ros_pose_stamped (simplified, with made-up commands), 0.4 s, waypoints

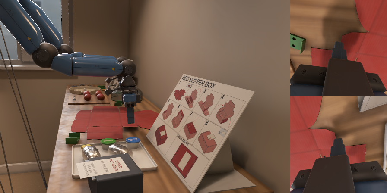R 624 -190 54, 9 1 -100, 1 -100 -1, 0. L 621 199 53, 8 -1 -100, 1 -100 1, 0. Base. Camera 527 -1199 359, 15 97 -19, 99 -14 4
right_pose: {position: {x: 0.6238, y: -0.1898, z: 0.0538}, orientation: {x: -0.999, y: -0.004, z: -0.045, w: 0.006}}
right_gripper: {position: 0.0000}
left_pose: {position: {x: 0.6205, y: 0.1987, z: 0.0525}, orientation: {x: 0.999, y: 0.005, z: 0.039, w: 0.005}}
left_gripper: {position: 0.0000}
base: {forward: 0.0000, left: 0.0000, turn_left: 0.000}

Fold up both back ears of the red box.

right_pose: {position: {x: 0.6235, y: -0.1898, z: 0.0189}, orientation: {x: -0.987, y: 0.003, z: -0.043, w: 0.153}}
right_gripper: {position: 0.0013}
left_pose: {position: {x: 0.6207, y: 0.1986, z: 0.0180}, orientation: {x: 0.987, y: 0.010, z: 0.041, w: 0.156}}
left_gripper: {position: 0.0003}
base: {forward: 0.0001, left: -0.0001, turn_left: 0.000}
